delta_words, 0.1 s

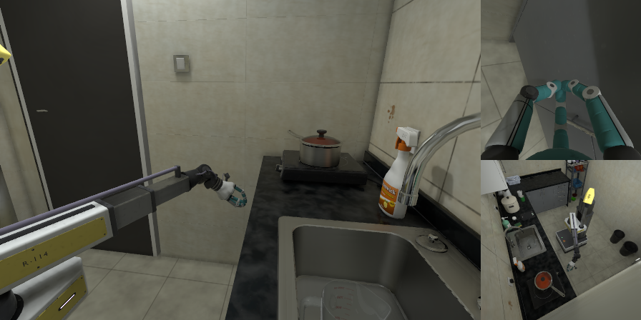R 15 531 1009, 73 65 22, 55 -36 -75, 0, tips 0 -7 147, 5 4 147, -8 4 147. Camera 1192, 0 31 95, 100 0 0

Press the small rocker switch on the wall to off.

R left 34 up 1 away 42 tipaway 1 ccw 8t500504498i495498498m505498497
